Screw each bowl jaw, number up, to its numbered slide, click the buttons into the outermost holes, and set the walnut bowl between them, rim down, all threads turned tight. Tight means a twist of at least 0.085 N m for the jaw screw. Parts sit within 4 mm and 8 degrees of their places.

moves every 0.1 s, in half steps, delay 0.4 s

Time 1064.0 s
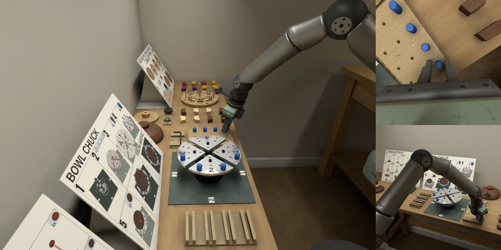C530 R537635470478597513552500586014e599520414

R500490500
R500478498
R502452478500492500500
R502430454500486500500
R503428421500482498500
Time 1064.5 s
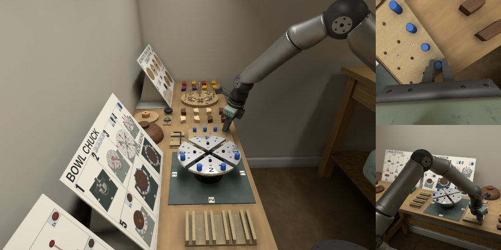C530 R537635470477597513552500586015e599519414

R499438396498480498500
R495450384498480500500
R494460379500482500500
R492470377500482500500
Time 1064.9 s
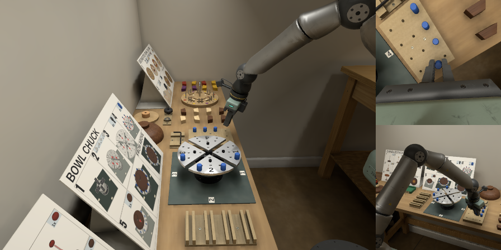C530 R537623463476596512545500589015e604513410

R490480379500482500500
R489494395500486500500
R492506415500488498500
R494512450500492500500
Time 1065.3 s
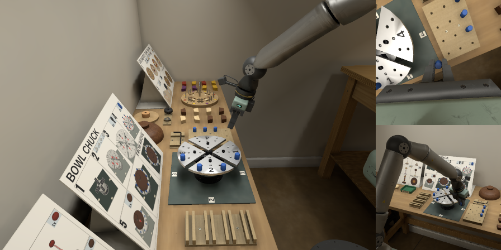C530 R536612437475596508532500595015e613502397

R497512481500496500500
R499508496
hold
hold
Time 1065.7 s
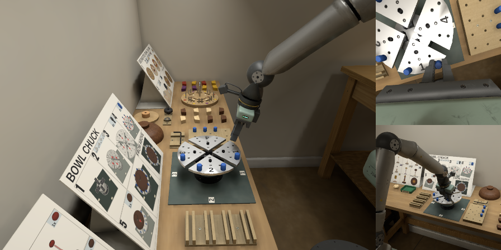C530 R535611416475597506521500598015e616499387

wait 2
R500506500
R500512500498500502500
R500514500
R500512500
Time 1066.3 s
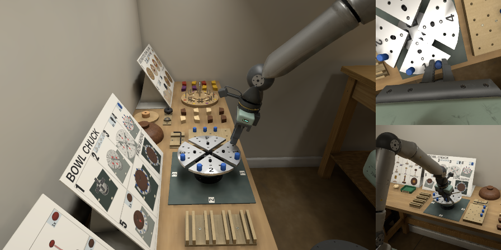C530 R535613415475597506520500598015e615499387

R500514500
R500518500
R500520500
R500516500
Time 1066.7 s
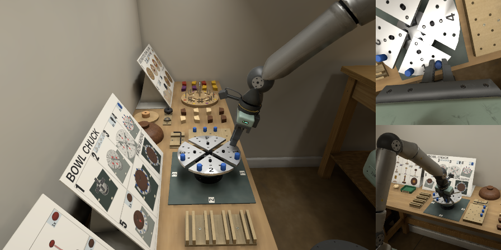C530 R534615415473596505521501598015e615500388

R500518500
hold
hold
R500508500
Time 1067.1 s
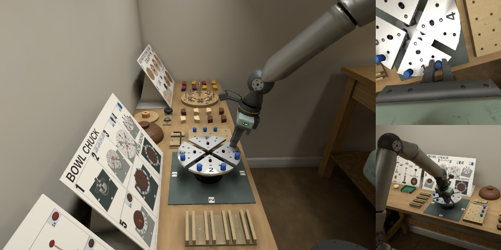C530 R534616415473596505520501598015e614500388

R500500500
R500498500
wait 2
R500498500500500500513
hold
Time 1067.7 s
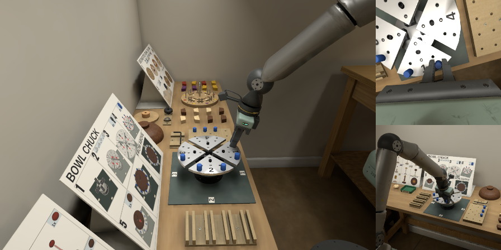C530 R534616415474596505520501598015e614500388

hold
hold
R500496500
R500488500
R499472504
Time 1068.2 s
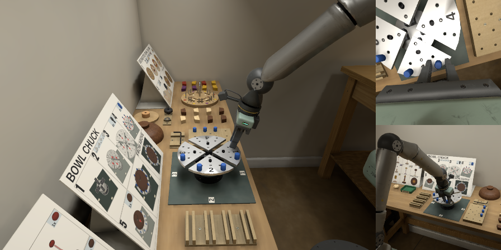C530 R534616415474596505521501598028e614500388

R498456512500504500500
R494462537500508500500e506496499
R488486571500512500500
R482512594498516498500
R482530605498518500500
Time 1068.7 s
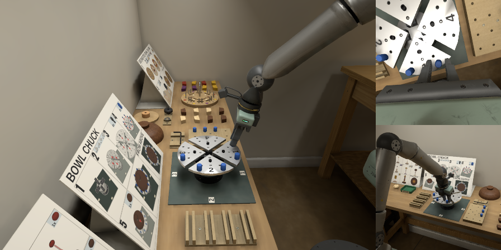C530 R534612415474596505520501598028e616499387

R484540605500516500500
R484542605502516500500
R484544605502516500500
R487546603500516500500
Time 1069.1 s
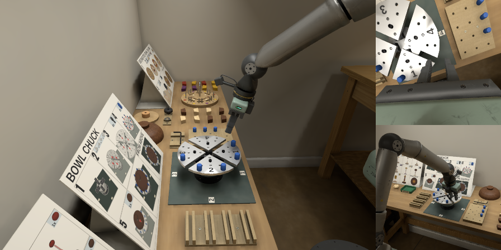C530 R532609429475597506529501596028e613501391

R490548594502514500500
R491548578502510500500
R493540552502506500500
R498528526
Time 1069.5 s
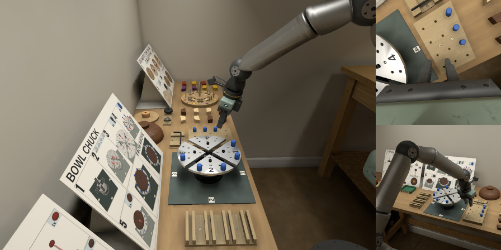C530 R528618452476597510541501591028e603511402

R499514506
R500506500
hold
R500500500
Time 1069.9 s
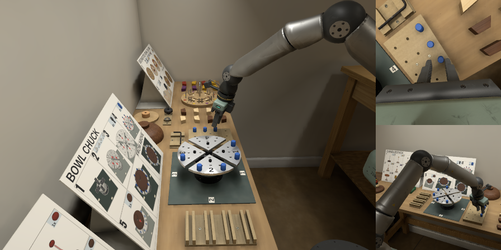C530 R526628469478597512548500588028e596522412

hold
hold
R500512500500502500500
R500522502
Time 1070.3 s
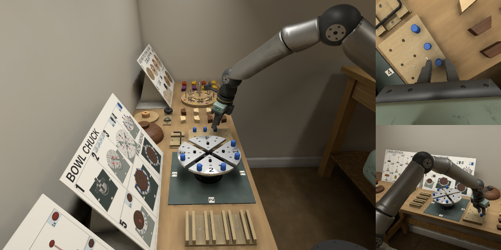C530 R526630470477597512548500588028e596523413

R498524502
R500516500
R500508498
R500502500
hold
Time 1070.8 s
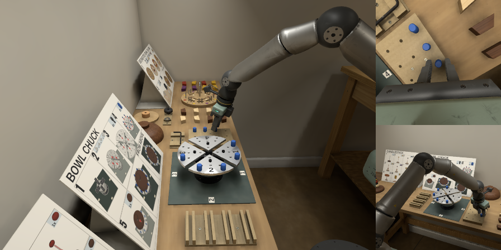C530 R526633470478597513549500587028e595525414

R500500500500500500472
hold
hold
hold
hold
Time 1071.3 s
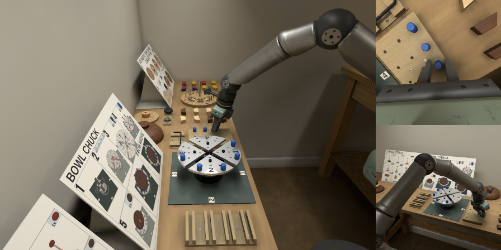C530 R525635470478597513549500587028e594526414

hold
R500492500
R500482498
R499466482500494500500
R499452459500490500500
R499446433500488500500
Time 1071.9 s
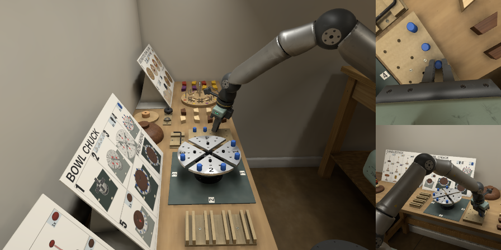C530 R525635470478597513549500587015e594526414

R496446414498486500500
R494446406498486500500
R492448403500486500500
R488452401500486500500e522466441
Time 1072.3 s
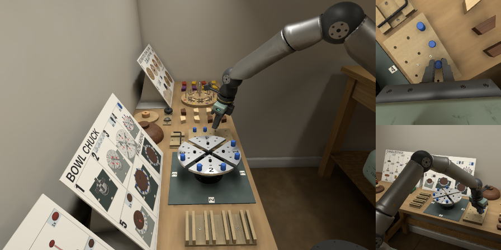C530 R525628466477597512546500589015e597521411

R488460403500486500500
R491480421500488498500
R493500448500492498500
R494514473498494500500
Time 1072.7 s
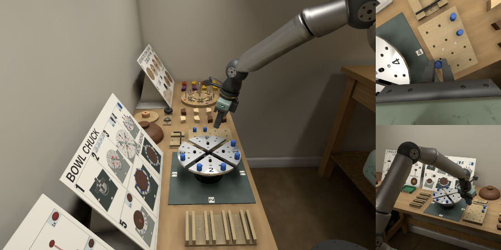C530 R524616446475596509536501593015e603510400

R498516489
hold
hold
R500500500
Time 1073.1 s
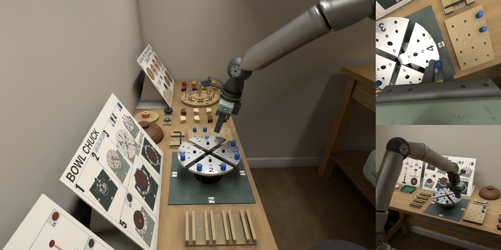C530 R522611429475597507528500596015e606506391

hold
hold
R500506500502500500500
R500512500
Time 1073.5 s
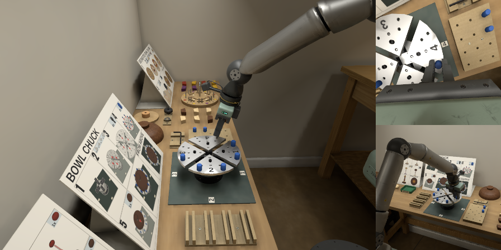C530 R522613427475597506526501596015e605507391

R500514500
R500512500
R500514500
R500518500
R500520500
R500518500
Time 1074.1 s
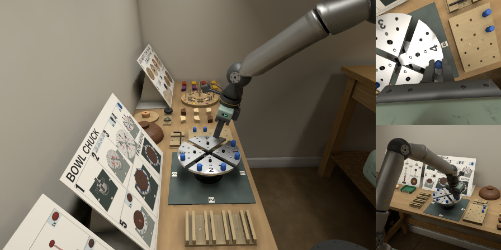C530 R522615427474596507526500596015e605507391

R500518500
hold
hold
R500508500
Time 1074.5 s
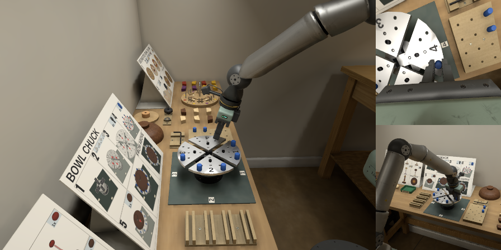C530 R522616427474596507526500596015e604508391

R500500500
R500498500
hold
hold
R500498500500500500513
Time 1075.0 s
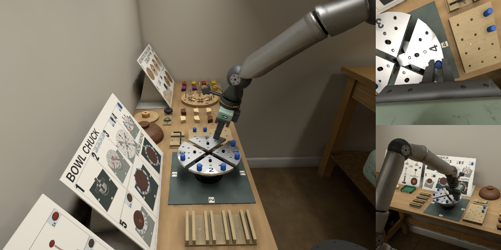C530 R522616427474596507526500596015e604508391

hold
hold
hold
R500496500
R500488500
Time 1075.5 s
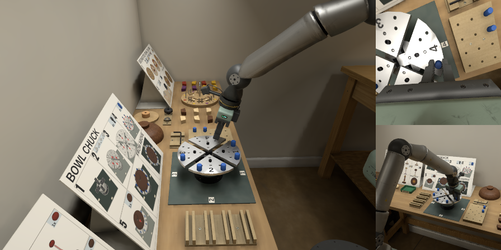C530 R522616427475597507526500596027e604508391

R499472504
R496454511500502500500
R490460537500506500500
R482486572500510500500
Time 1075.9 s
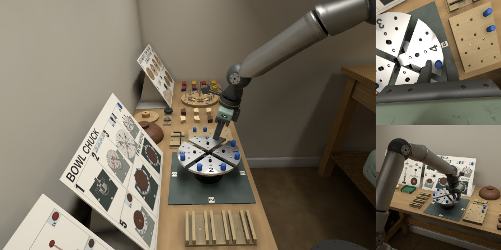C530 R522615427475597507526500596028e604508391

R477516600500514500500
R478536606500514500500
R480548604500514500500
R487556601500514500500
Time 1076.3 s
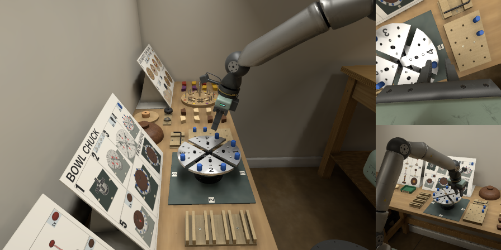C530 R520607433475596508529500596028e606506392

R493560590500512500500
R496562570502510502500
R498556546502508502500
R498540522
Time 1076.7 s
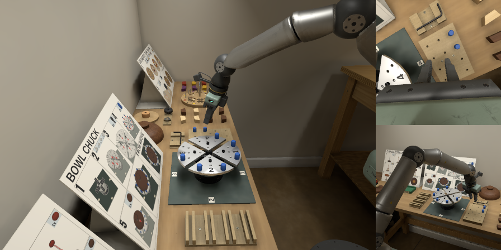C530 R515616456477597510540500592028e597517403

R499522506
R500508500
hold
hold
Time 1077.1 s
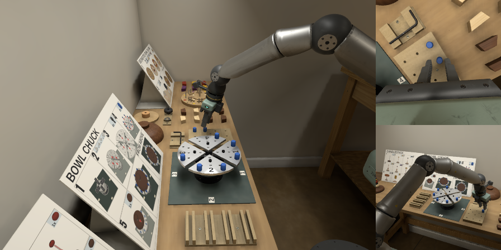C530 R515628470477597512546500589028e592529413

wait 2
R498512500
R498524500
R500524500
R500516500
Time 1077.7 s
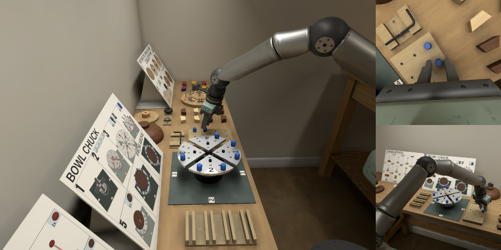C530 R515630470477596512546500589028e591530414

R500508500
hold
hold
R500500500500502500472
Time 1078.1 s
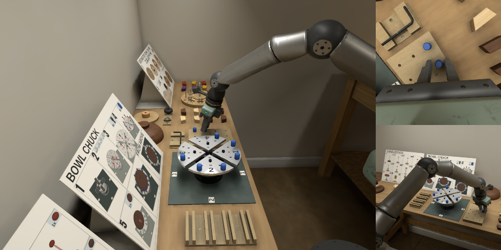C530 R514634470477597512546500589028e590532414

R500500500
hold
hold
hold
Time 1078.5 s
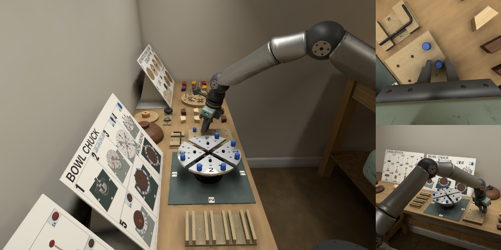C530 R514635470477596512546500589028e590533415

hold
R500492500
R498482498500498500500
R495464483498494500500
R490450464498492500500
R484444437500488500500e510464455
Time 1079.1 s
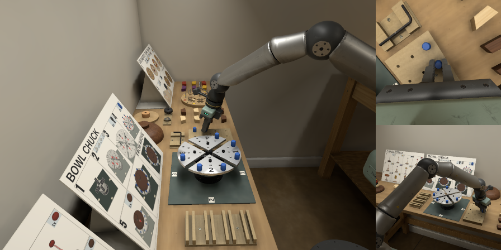C530 R514635470477597512547500588015e590533414

R480446413500486500500
R478448403500486500500
R478450403500486500500
R476454401498486498500
